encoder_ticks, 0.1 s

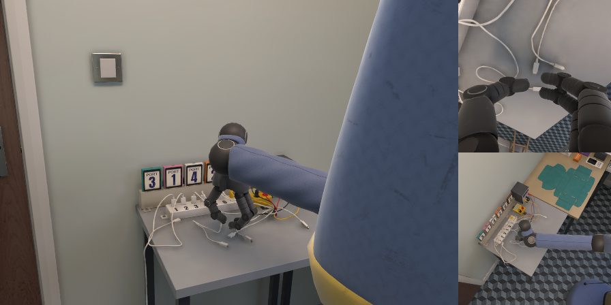R joints 19 14 -12 83 63 -109 111, 761 -369 50, 0 1 -100, -97 -26 0, 18, tips 0 -21 159, 15 20 160, -15 19 160. Torso joints 936. Base. Camera 48 349 602, 67 -67 -31, -70 -72 4
2267,2206,1907,2989,2769,803,3308,18,0,-21,159,15,20,160,-15,19,160,936,0,0,2048

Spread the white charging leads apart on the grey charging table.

2270,2203,1907,2973,2790,815,3341,18,0,-21,159,15,19,161,-15,20,160,936,0,0,2048
